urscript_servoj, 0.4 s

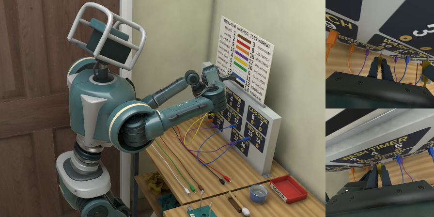R joints 102 8 -104 70 -100 64 -103, 625 18 221, 51 10 -86, -11 -98 -18, 11. L joints 44 0 -14 80 23 -89 19, 631 82 137, 47 -34 -82, -10 -94 33, 11. Torso joints 395. Base. Camera -505 -1315 1149, 45 74 -49, 87 -49 5
servoj([1.7816, 0.1389, -1.8087, 1.2299, -1.7518, 1.1121, -1.8019]) # right
rq_move(230) # right
servoj([0.7731, 0.0001, -0.2481, 1.3918, 0.3964, -1.5517, 0.3302]) # left
rq_move(230) # left
set_torso([0.395])
set_base([0.000, 0.000, 0.0000])

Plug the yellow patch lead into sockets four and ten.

rq_move(255) # right
rq_move(255) # left
